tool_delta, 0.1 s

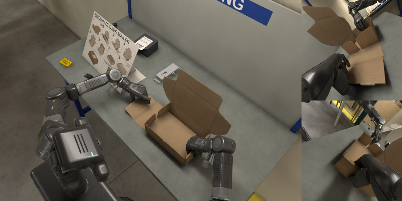R 200 1076 491, 0 100 0, -80 0 60, 3, tips 16 34 124, 21 53 125, 3 51 124, -13 49 121, -28 50 109. L -40 1097 801, 33 94 -12, -88 35 33, 29, tips 16 -17 107, 16 -77 108, 6 -43 74, -10 -40 66, -21 -39 60. Base. Camera 1107, 0 80 60, 100 0 0

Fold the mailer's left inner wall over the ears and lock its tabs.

R500501508500501500497t500539479i498478489m501492496r501495497l500501500 L504486493519500500501t500500499i500500500m500500500r500500500l500500500 B500500500
